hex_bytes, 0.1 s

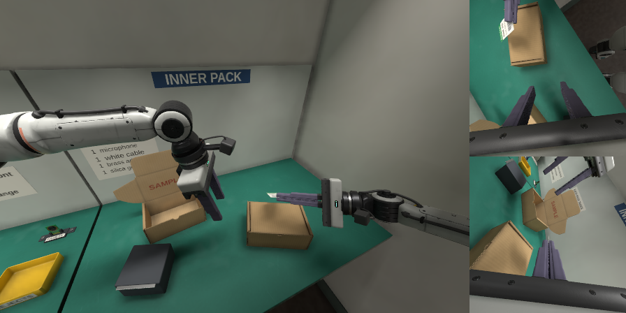R 150 385 363, -89 27 38, 0 -82 57, 0. L -46 346 295, 24 97 9, -3 10 -99, 56. Base. Camera 589, 0 53 85, 100 0 0

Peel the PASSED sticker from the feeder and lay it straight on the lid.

7AF7BB814800800800FFF8008008008008008008F0800800800
